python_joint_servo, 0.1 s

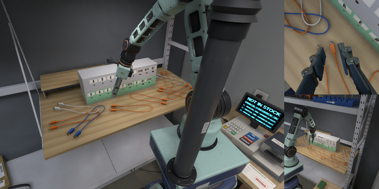R joints 0 23 24 116 13 31 -64, 455 237 100, 9 33 -94, 96 -28 0, 30. Torso joints 405. Camera -280 349 583, 78 -29 -56, -33 -94 4
arm.servo_j([0.007, 0.409, 0.418, 2.031, 0.235, 0.533, -1.113])
arm.gripper.move(0.030)
torso.move(0.405)

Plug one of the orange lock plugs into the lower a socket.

arm.servo_j([0.007, 0.420, 0.417, 2.034, 0.234, 0.519, -1.115])
